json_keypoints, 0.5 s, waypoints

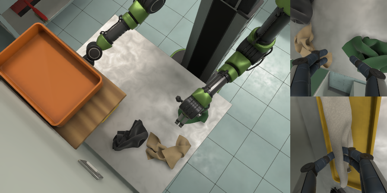R 633 -321 900, 37 0 -93, -93 0 -37, 12, tips 0 -16 144, 12 12 145, -12 14 146. L 418 181 917, 27 0 -96, -96 0 -27, 55, tips 0 37 146, 12 -36 147, -12 -36 147. Base. Camera 729 210 2141, -21 -19 -96, -66 75 0
{"right": {"points": [588.3, -321.0, 1010.9, 647.9, -320.6, 905.5, 618.2, -320.5, 893.6], "thumb": [0.0, -15.8, 143.9], "index": [11.5, 12.2, 145.5], "middle": [-11.5, 14.3, 145.5]}, "left": {"points": [384.8, 181.5, 1032.9, 381.4, 181.4, 907.2, 453.7, 181.5, 927.7], "thumb": [0.0, 36.5, 145.6], "index": [11.5, -35.7, 147.0], "middle": [-11.5, -35.7, 146.8]}, "base": [0.0, 0.0, 0.000]}

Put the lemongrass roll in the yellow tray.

{"right": {"points": [612.5, -320.1, 988.7, 667.8, -319.9, 881.7, 649.4, -319.8, 874.0], "thumb": [0.0, -8.3, 141.1], "index": [11.5, 6.3, 143.5], "middle": [-11.5, 9.0, 143.7]}, "left": {"points": [384.8, 181.5, 1032.9, 381.2, 181.4, 907.2, 453.8, 181.5, 927.8], "thumb": [0.0, 36.7, 145.7], "index": [11.5, -35.9, 146.9], "middle": [-11.5, -35.8, 146.8]}, "base": [0.1, 0.0, 0.000]}
